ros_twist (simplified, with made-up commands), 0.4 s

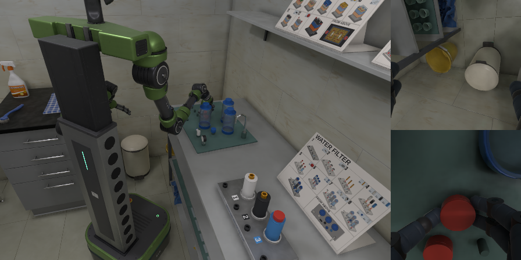R 630 -239 24, 0 0 -100, -90 44 0, 30, tips 0 -23 144, 12 25 146, -12 24 146. L 301 256 36, 41 -17 -90, -51 78 -37, 126, tips 0 75 145, 12 -74 147, -12 -74 147. Base. Camera -690 -847 883, 74 38 -56, 48 -87 4

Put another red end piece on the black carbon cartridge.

right_twist: {linear: {x: 0.000, y: -0.002, z: 0.066}, angular: {x: 0.00, y: 0.00, z: 0.00}}
right_gripper: {position: 0.015}
right_thumb: {thumb_x: 0.000, thumb_y: 0.000, thumb_z: 0.000}
right_index: {index_x: 0.000, index_y: -0.003, index_z: 0.000}
right_middle: {middle_x: 0.000, middle_y: -0.002, middle_z: 0.000}
left_twist: {linear: {x: 0.000, y: 0.000, z: 0.000}, angular: {x: 0.00, y: 0.00, z: 0.00}}
left_gripper: {position: 0.126}
left_thumb: {thumb_x: 0.000, thumb_y: 0.000, thumb_z: 0.000}
left_index: {index_x: 0.000, index_y: 0.000, index_z: 0.000}
left_middle: {middle_x: 0.000, middle_y: 0.000, middle_z: 0.000}
cmd_vel: {linear: {x: 0.000, y: 0.000}, angular: {z: 0.000}}
